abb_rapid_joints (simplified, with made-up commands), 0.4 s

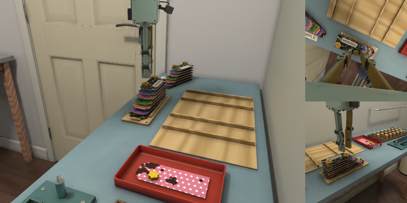R joints -49 30 107 0 43 -147, 504 540 1066, 1 0 -100, 27 -96 0, 38. Torso joints 145. Camera 808 -215 1302, -32 86 -41, 94 35 1
MoveAbsJ [-48.8,29.8,106.9,-0.3,43.2,-146.9], v10, fine, tool0;
g_MoveTo 37.7;
Set_torso [144.9];

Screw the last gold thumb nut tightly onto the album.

MoveAbsJ [-47.2,29.4,100.7,-0.2,50.0,-148.6], v150, fine, tool0;
